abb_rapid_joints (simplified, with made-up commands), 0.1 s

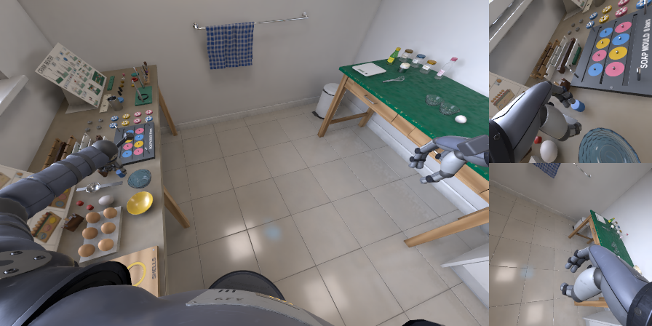R joints 81 94 -74 128 73 -65 39, 439 -381 1142, 0 0 -100, 100 0 0, 29, tips 15 25 124, 23 69 125, 6 69 125, -10 40 66, -22 39 59. L joints 30 63 -47 67 33 -61 87, 495 636 849, -1 -1 -100, -31 -95 1, 40, tips 15 -19 124, 24 -74 125, 7 -74 125, -10 -40 66, -21 -39 60. Torso joints 800. Base. Head 9 53. Camera 124 12 1504, 60 9 -79, 15 -99 0
T_ROB_R: MoveAbsJ [81.3,93.5,-74.2,127.9,72.8,-65.3,38.7], v10, fine, tool0;
T_ROB_R: g_MoveTo 29.2;
T_ROB_R: Set_thumb [14.8,24.8,124.3];
T_ROB_R: Set_index [23.3,68.9,125.0];
T_ROB_R: Set_middle [6.2,69.0,125.0];
T_ROB_R: Set_ring [-9.9,39.9,66.0];
T_ROB_R: Set_little [-21.6,38.8,59.3];
T_ROB_L: MoveAbsJ [29.9,62.6,-47.4,66.7,33.2,-60.7,86.8], v10, fine, tool0;
T_ROB_L: g_MoveTo 39.7;
T_ROB_L: Set_thumb [15.0,-19.5,124.3];
T_ROB_L: Set_index [24.2,-74.2,125.4];
T_ROB_L: Set_middle [6.5,-74.2,124.9];
T_ROB_L: Set_ring [-9.7,-39.8,66.1];
T_ROB_L: Set_little [-21.1,-38.7,60.0];
Set_torso [800.3];
Set_base [0.0,0.0,0.0];
Set_head [8.9,52.6];

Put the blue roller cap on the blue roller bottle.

T_ROB_R: MoveAbsJ [81.3,93.6,-74.2,127.9,72.9,-65.2,38.7], v10, fine, tool0;
T_ROB_R: g_MoveTo 29.1;
T_ROB_R: Set_thumb [14.6,24.8,124.3];
T_ROB_R: Set_index [23.4,68.7,124.9];
T_ROB_R: Set_middle [6.2,69.1,124.9];
T_ROB_R: Set_ring [-9.9,40.0,65.6];
T_ROB_R: Set_little [-21.5,38.8,59.3];
T_ROB_L: MoveAbsJ [31.9,59.9,-47.0,57.8,33.6,-56.0,81.6], v400, fine, tool0;
T_ROB_L: g_MoveTo 39.9;
T_ROB_L: Set_thumb [15.2,-19.2,124.4];
T_ROB_L: Set_ring [-9.8,-39.8,65.9];
T_ROB_L: Set_little [-20.8,-38.7,60.0];
